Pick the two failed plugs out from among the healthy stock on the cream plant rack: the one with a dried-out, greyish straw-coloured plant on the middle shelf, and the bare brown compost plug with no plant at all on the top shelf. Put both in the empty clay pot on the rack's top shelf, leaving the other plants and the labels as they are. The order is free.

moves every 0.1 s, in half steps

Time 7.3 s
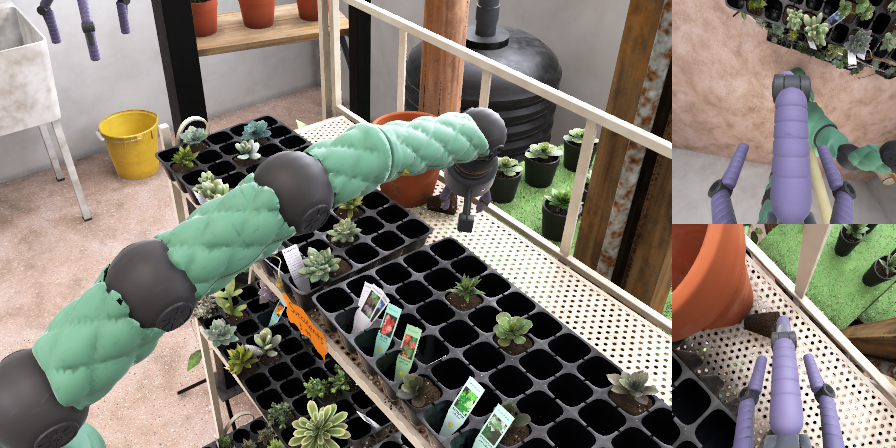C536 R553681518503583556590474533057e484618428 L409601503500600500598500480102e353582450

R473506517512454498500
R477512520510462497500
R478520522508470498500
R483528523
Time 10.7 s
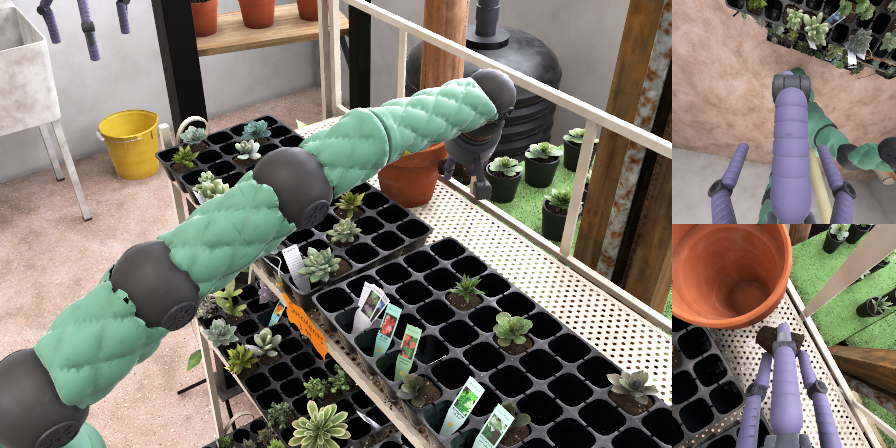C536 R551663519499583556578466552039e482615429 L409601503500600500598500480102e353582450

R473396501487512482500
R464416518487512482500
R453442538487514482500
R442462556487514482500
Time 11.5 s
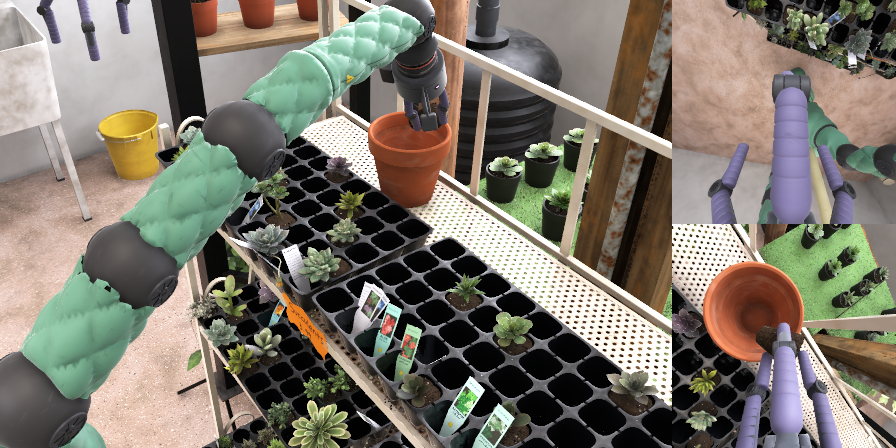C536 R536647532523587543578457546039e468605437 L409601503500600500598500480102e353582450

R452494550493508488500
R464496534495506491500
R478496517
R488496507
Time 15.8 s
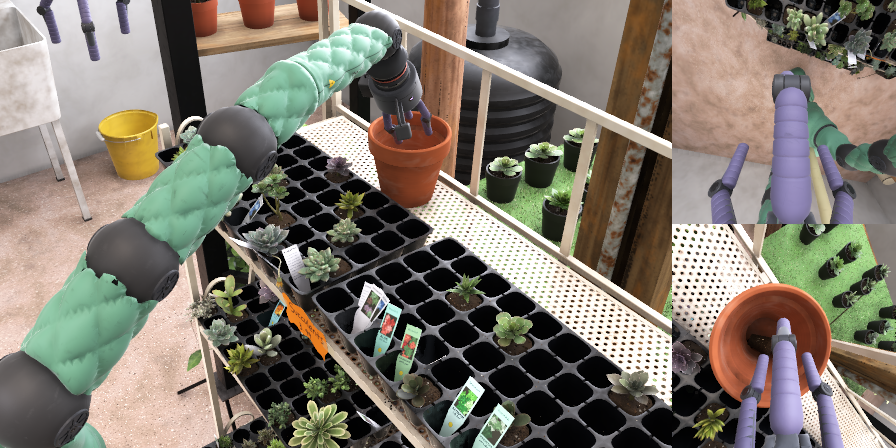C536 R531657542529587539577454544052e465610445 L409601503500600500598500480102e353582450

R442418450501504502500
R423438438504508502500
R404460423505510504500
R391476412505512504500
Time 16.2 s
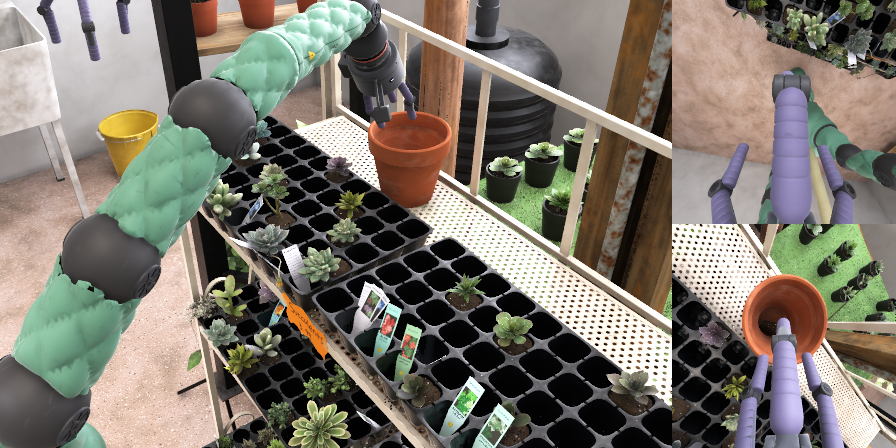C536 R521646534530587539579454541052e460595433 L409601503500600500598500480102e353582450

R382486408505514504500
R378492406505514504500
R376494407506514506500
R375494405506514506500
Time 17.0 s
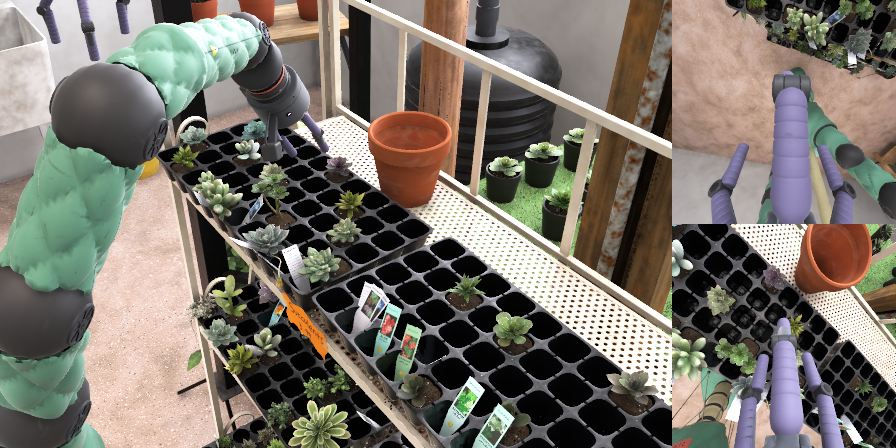C536 R483644505533586540586455525052e445576396 L409601503500600500598500480102e353582450

R379494408504514507500
R378494406506514506500
R379500408506514506500
R380508409506514506500
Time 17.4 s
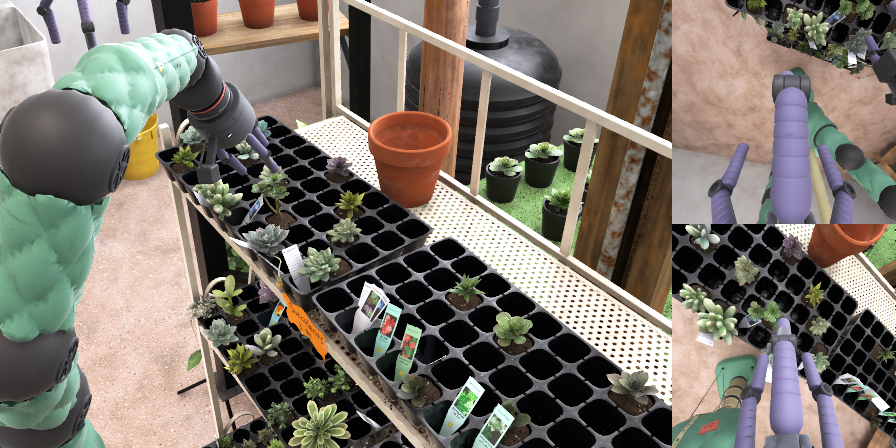C536 R464644491533585540589457517052e440575380 L409601503500600500598500480102e354582450

R384526412503514505500
R387540414505514504500
R391556426505516504500
R397566439506516506500
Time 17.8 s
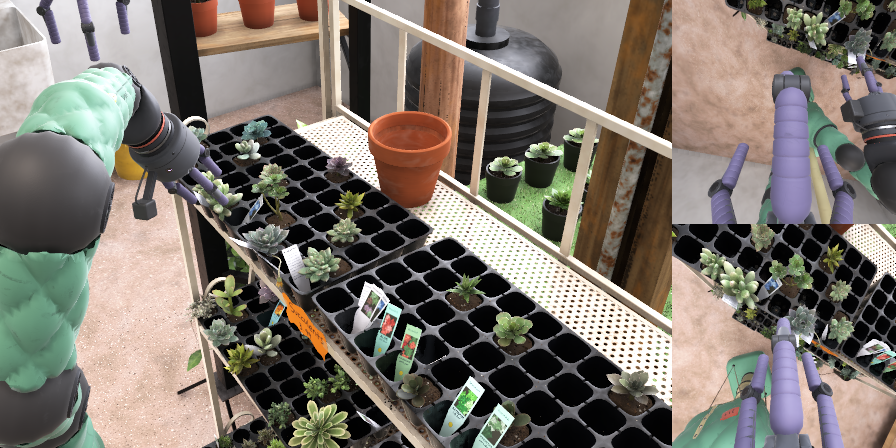C536 R447650477535585540591459509052e440578369 L409601503500600500598500480102e354582450

R404576469506514506500
R411582497506514506500
R420590534503514505500
R424594561505514504500
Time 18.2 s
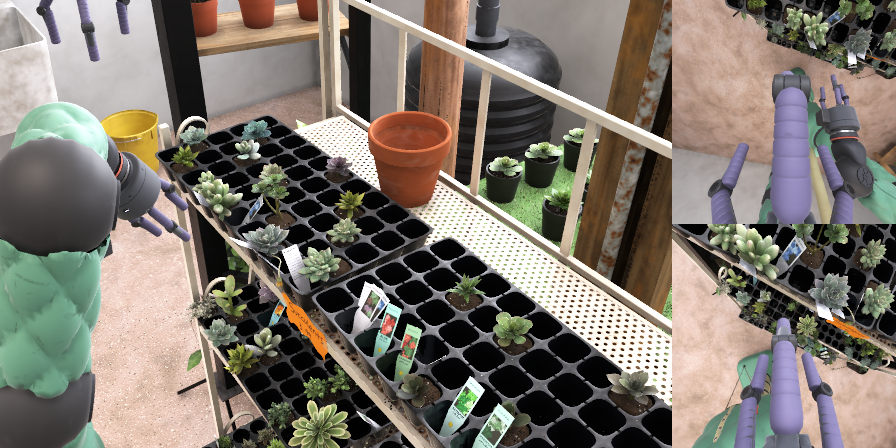C536 R433662475536584540592461500052e440580374 L409601503500600500598500480102e354582450

R430596579505514504500
R430596588507514505500
R431596589507514505500
R431596589507514505500
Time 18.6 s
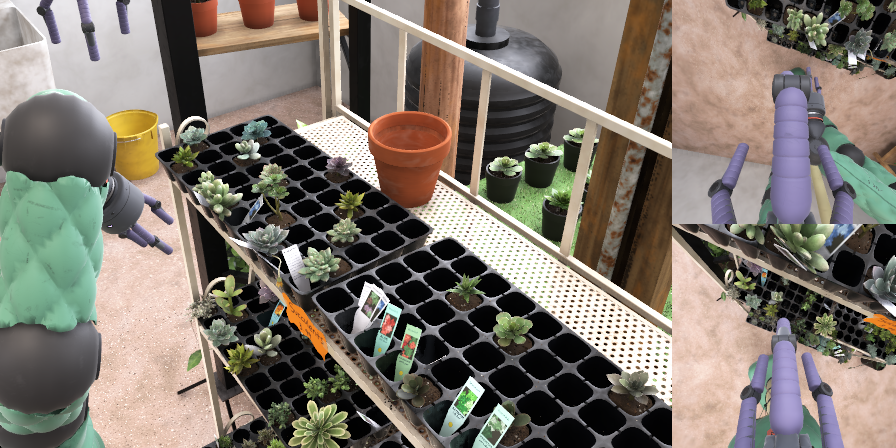C536 R422678488537584539593463491052e433582397 L409601503500600500598500480102e354582450

R432596591507512505500
R432598591507512505500
R433598593507512505500
R433598593507514505500
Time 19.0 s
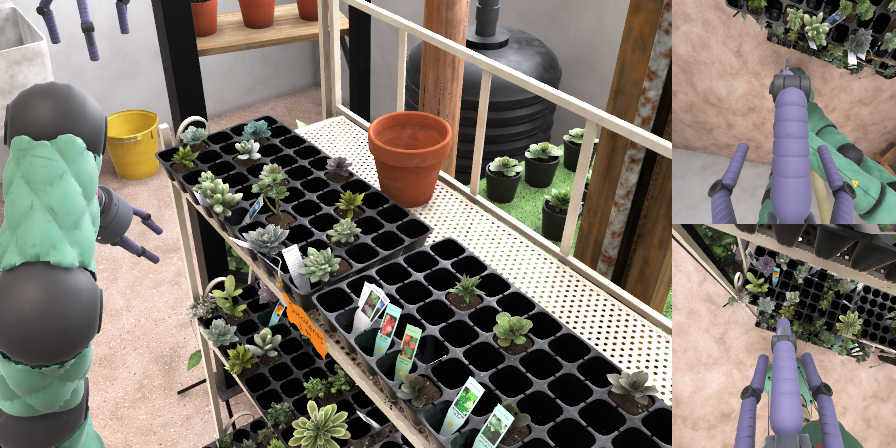C536 R412694503538584539592466483052e424590419 L409601503500600500598500480102e354582450

R433596593507514505500
R433596593507514505500
R433596593509512504500
R437598591509512504500
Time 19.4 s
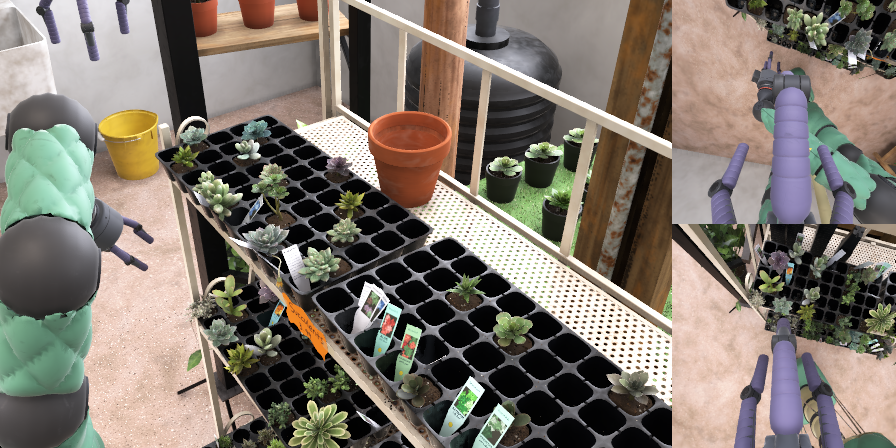C536 R401710518539584538591469474052e413603437 L409601503500600500598500480102e354582450

R446600588506510503500
R462606583506510503500
R483612576
R504620569504504502500
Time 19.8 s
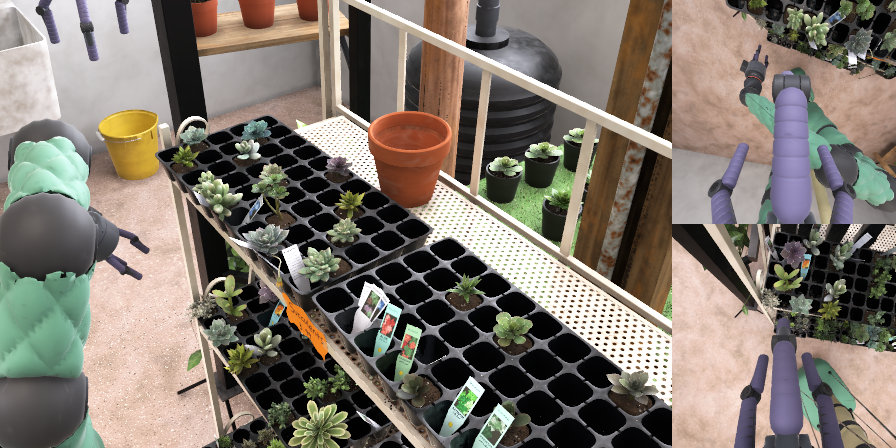C536 R394727531541583538590471468052e405619451 L409601503500600500598500480102e353582450

R521624562
R532628557
R540630555
R542630554
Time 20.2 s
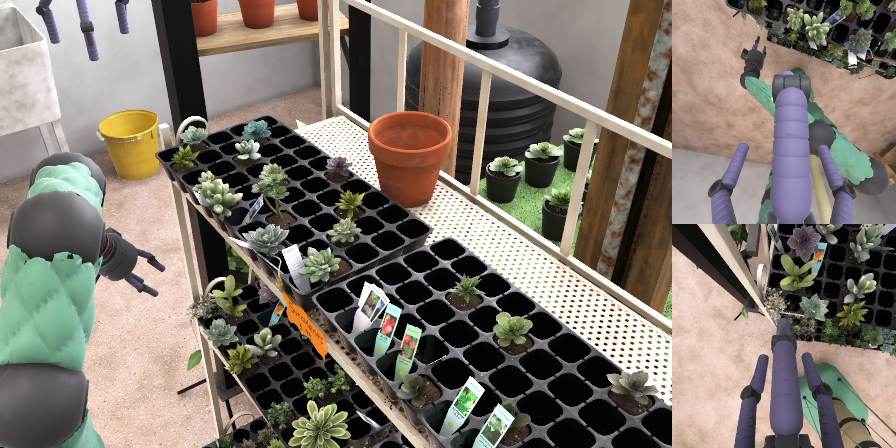C536 R398748541540583538590472467052e404637461 L409601503500600500598500480102e353582450

R540620551
R535606545
R527580535
R521556525
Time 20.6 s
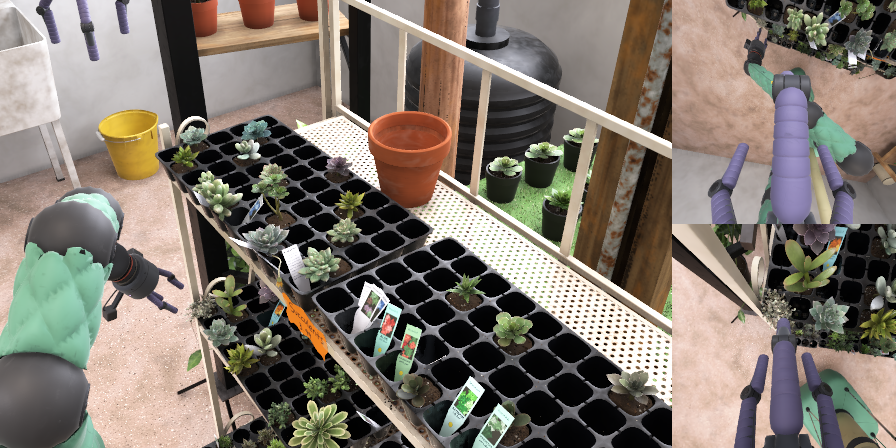C536 R404766548540583538590472467052e405655466 L409601503500600500598500480102e353582450

R513528515
hold
hold
hold
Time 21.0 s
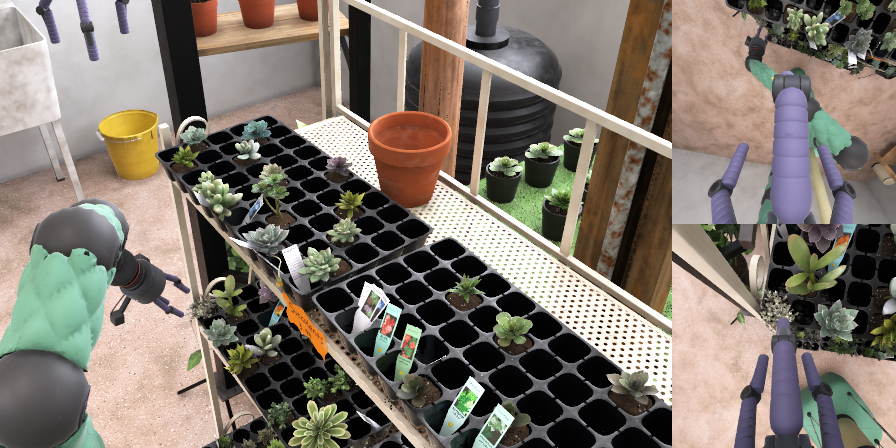C536 R405770550540583538590472467052e405659467 L409601503500600500598500480102e353582450

hold
R499498498
R499498498502500499521
R501502502503500498500
R503508505504502495500
R508522514508504493500
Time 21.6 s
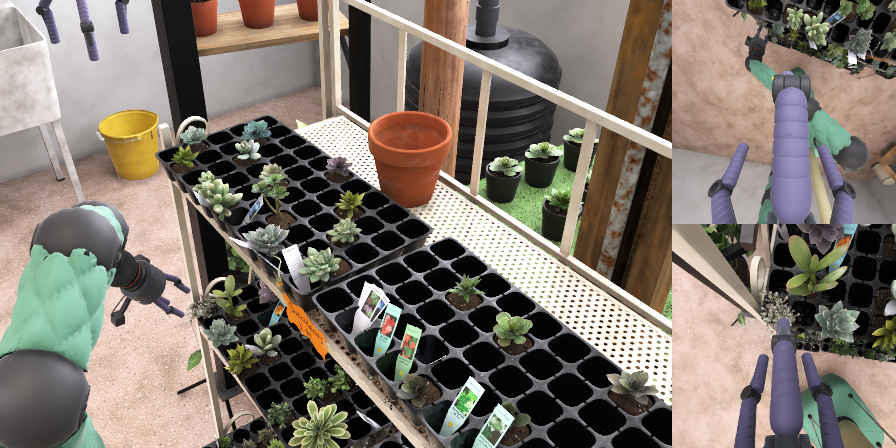C536 R405771550541582539590471467052e405660467 L409601503500600500598500480102e353582450

R510532522510504490500
R515542531514506488500
R517548534514506485500
R519548533513506486500
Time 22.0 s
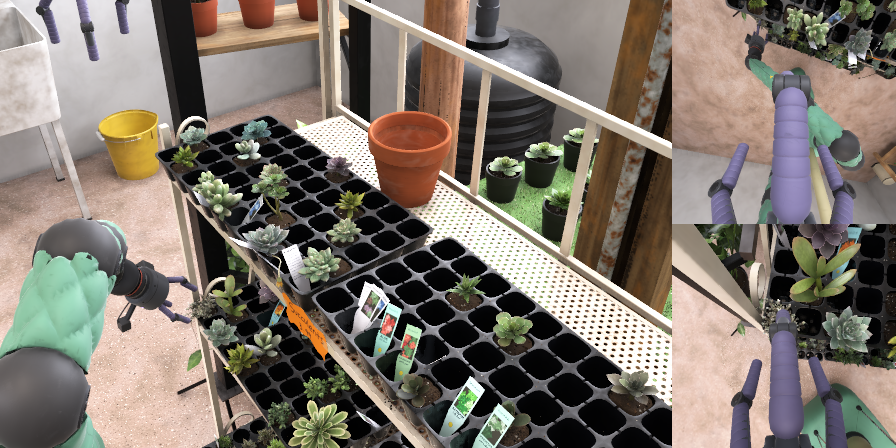C536 R407777555547577543587468462073e402671468 L409601503500600500598500480102e353582450

R518544529510504490500
R520534523508502493500
R517526518
R514518513
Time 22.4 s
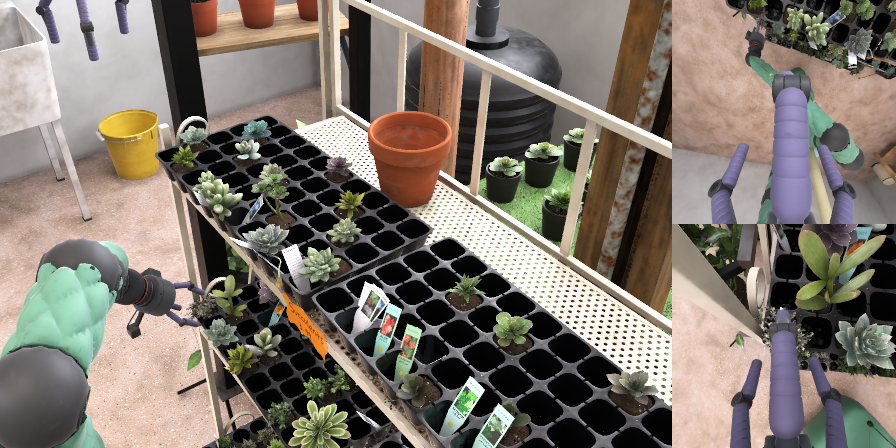C536 R411784559551573545585466459073e400683467 L409601503500600500598500480102e353582450

R509512508
hold
hold
hold
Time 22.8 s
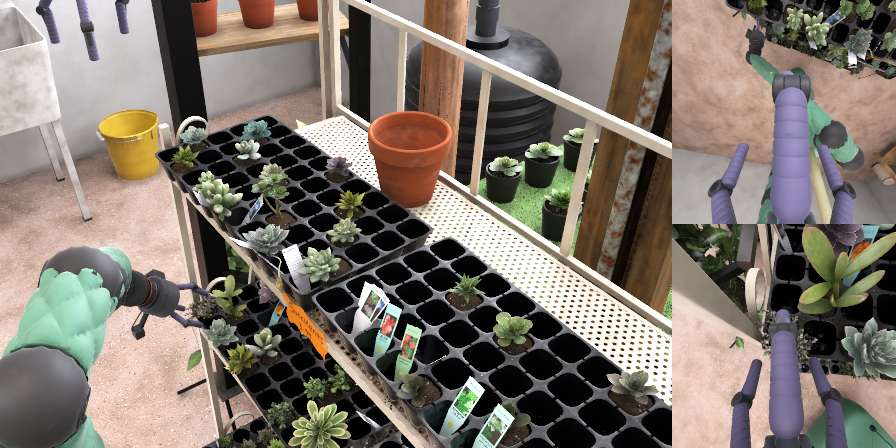C536 R412786561551573545585466459073e400687467 L409601503500600500598500480102e353582450

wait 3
R502496496
R503496498
hold
hold
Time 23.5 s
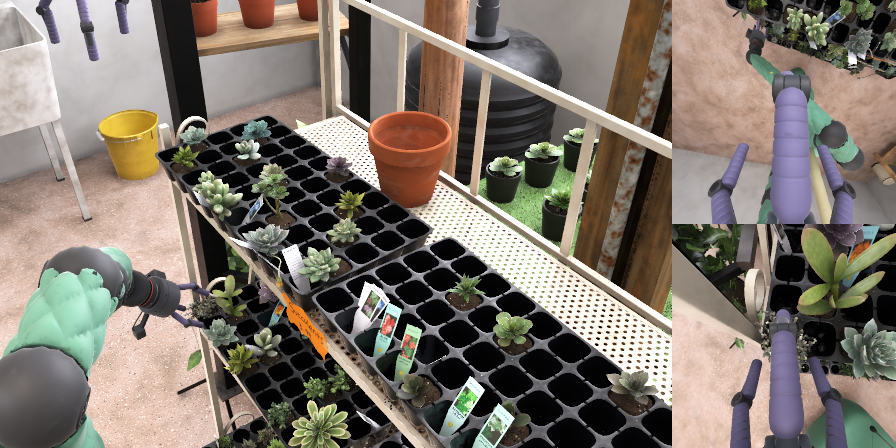C536 R412786561551573545585466459073e400686467 L409601503500600500598500480102e353582450

hold
hold
R501496497500500500464
hold
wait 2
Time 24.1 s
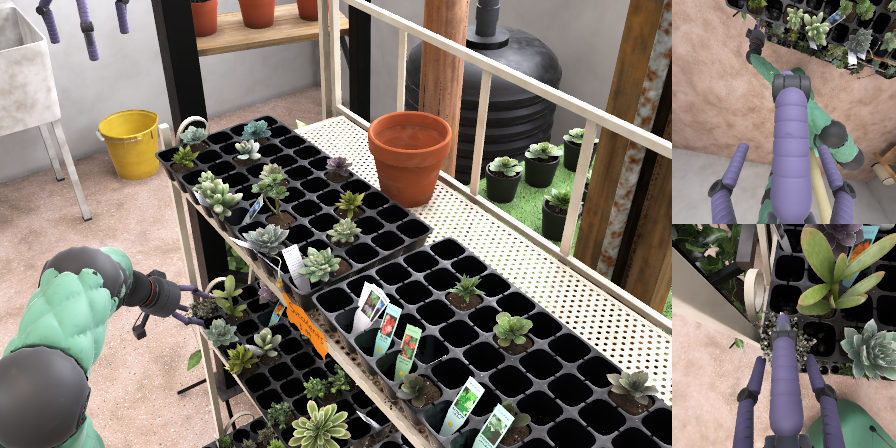C536 R412786561551573545585466459051e400687468 L409601503500600500598500480102e353582450

hold
hold
hold
hold
R498490497500504500500
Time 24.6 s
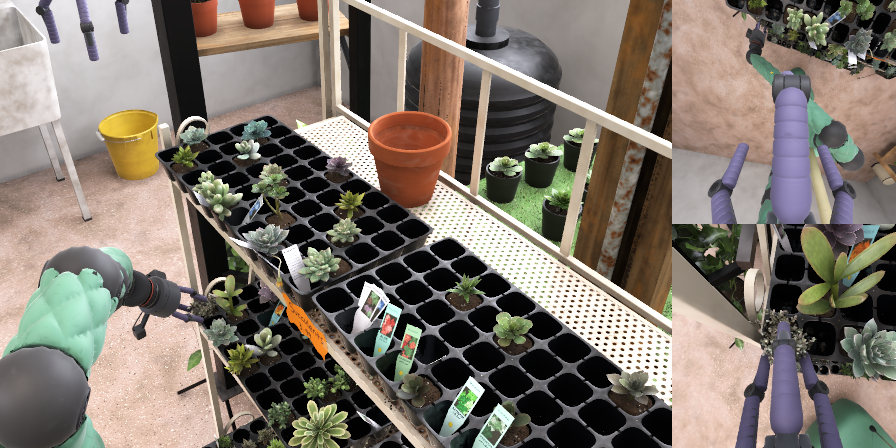C536 R412786561551573545585466459043e400686468 L409601503500600500598500480102e353582450

R496482498500508500500
R495468498500514500500
R493456499500520500500
R492440498500526500500
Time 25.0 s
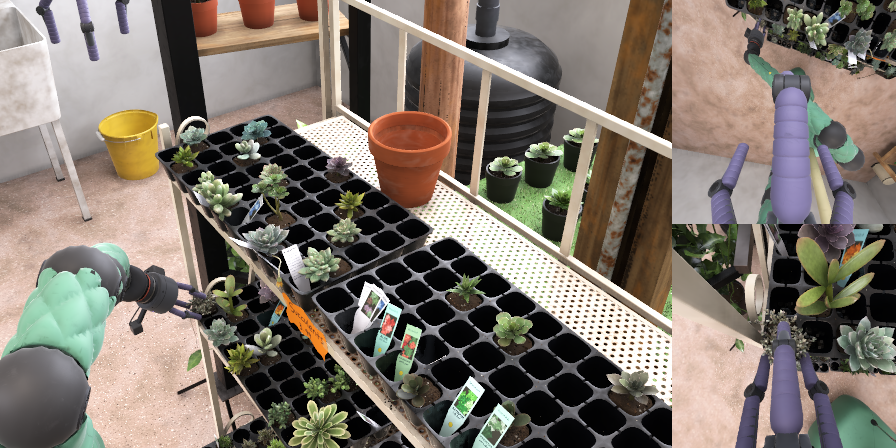C536 R412783561554573542582466454043e399685468 L409601503500600500598500480102e353582450

R492428493500526500500
R497420486502522499500
R502418476500516500500
R501424461
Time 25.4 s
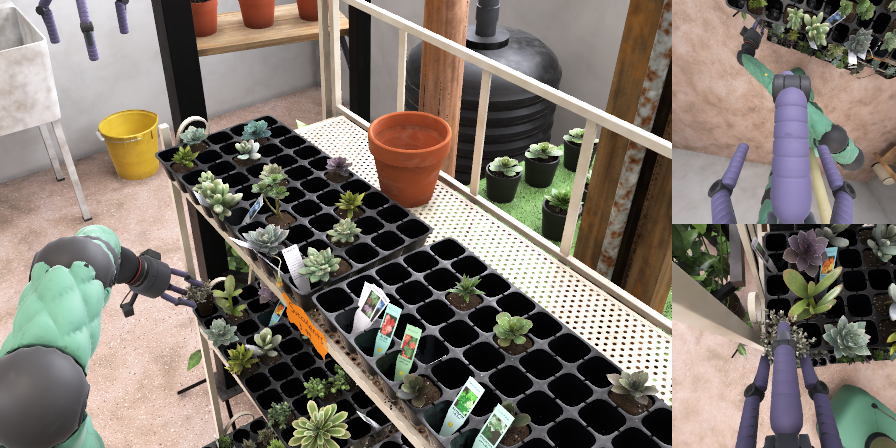C536 R411772560559573535576466444043e398677470 L409601503500600500598500480102e353582450

R496428447
R482430436
R468424431
R454410432
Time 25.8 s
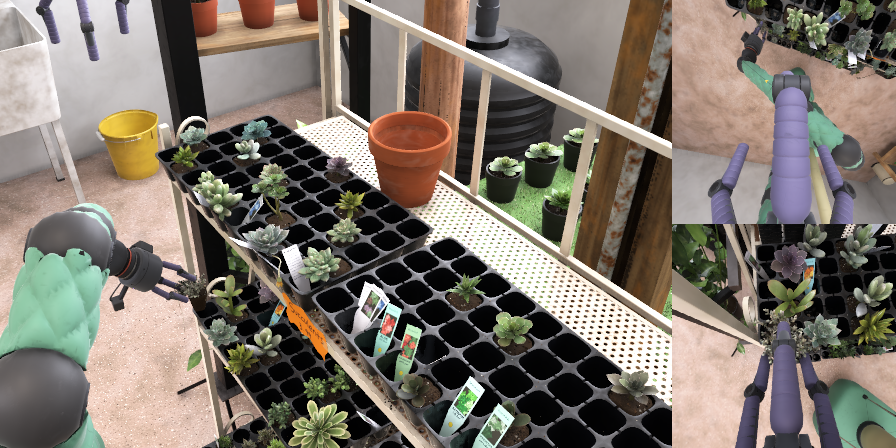C536 R409761551559573534575466443043e399661467 L409601503500600500598500480102e353582450

R449396435499502498500
R449380442
R452370444
R458362446
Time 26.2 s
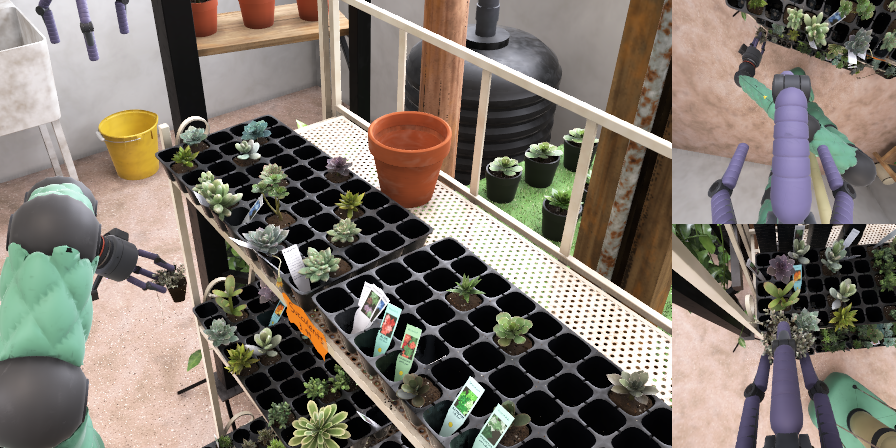C536 R401744542559573534575466443043e397643461 L409601503500600500598500480102e353582450

R463362443500500500500
R476364438
R491368431
R514374423501500502500
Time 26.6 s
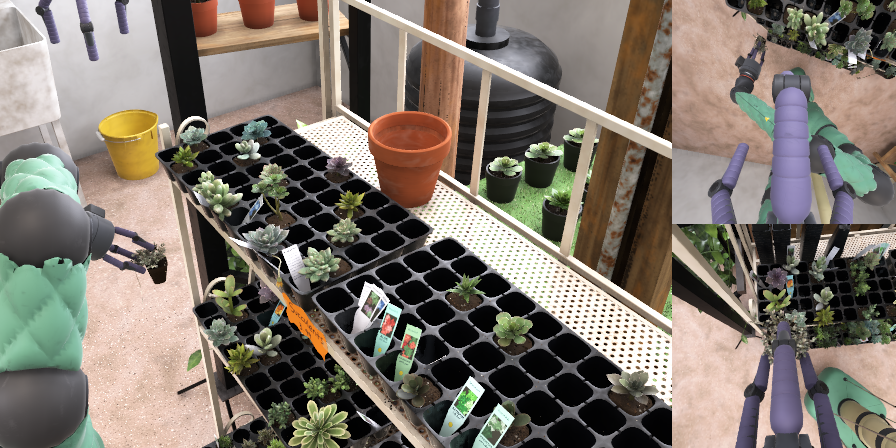C536 R396722533559573535575466443043e398625452 L409601503500600500598500480102e353582450

R532380418501498502500
R544384411501498502500
R551384407501498502500
R553386406501498502500
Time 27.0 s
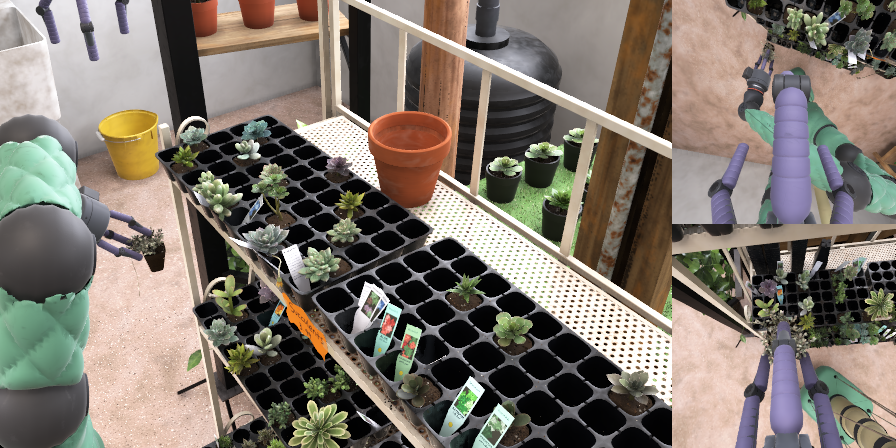C536 R402704519558573536576468444043e406608438 L409601503500600500598500480102e353582450

R555386407499498503500
R554388408499496503500
R554386408
R554386408501496502500
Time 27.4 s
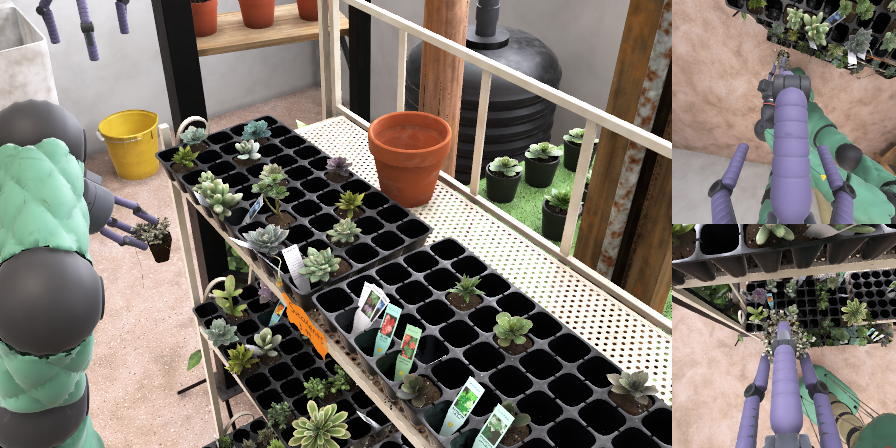C536 R411687505555574538578470445043e417595420 L409601503500600500598500480102e354582450

R553384406502498503500
R553384406502498503500
R553384406501498502500
R554386408501498502500
